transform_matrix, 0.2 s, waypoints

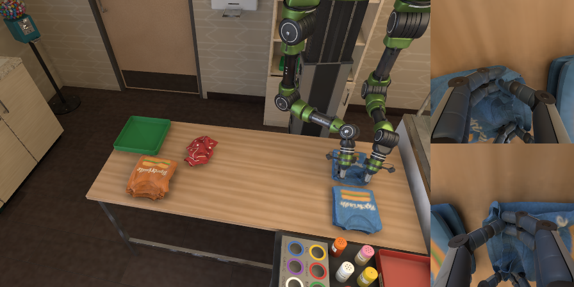R 405 17 19, 5 -1 -100, -98 17 -5, 0, tips 0 -4 138, 12 8 142, -12 9 142. L 429 139 16, -1 1 -100, 86 -51 -2, 0, tips 0 3 138, 12 -8 142, -12 -8 142. Base. Camera 1272 -495 1190, -68 -7 -73, -3 100 -6
right matrix: -0.169 -0.984 0.047 0.405 -0.986 0.169 -0.005 0.017 -0.003 -0.047 -0.999 0.019; gripper: 0.000; thumb: 0.000 -0.004 0.138; index: 0.012 0.008 0.142; middle: -0.012 0.009 0.142
left matrix: 0.511 0.859 -0.014 0.429 0.860 -0.511 0.011 0.139 0.003 -0.018 -1.000 0.016; gripper: 0.000; thumb: 0.000 0.003 0.138; index: 0.012 -0.008 0.142; middle: -0.012 -0.008 0.142
base: 0.000 0.000 0.000

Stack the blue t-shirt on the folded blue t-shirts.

right matrix: -0.170 -0.984 0.049 0.408 -0.985 0.170 -0.008 0.015 -0.001 -0.050 -0.999 0.016; thumb: 0.000 0.004 0.136; index: 0.012 0.000 0.139; middle: -0.012 0.000 0.140
left matrix: 0.511 0.860 -0.011 0.432 0.860 -0.511 0.011 0.136 0.003 -0.015 -1.000 0.016; thumb: 0.000 -0.010 0.132; index: 0.012 0.005 0.137; middle: -0.012 0.005 0.137
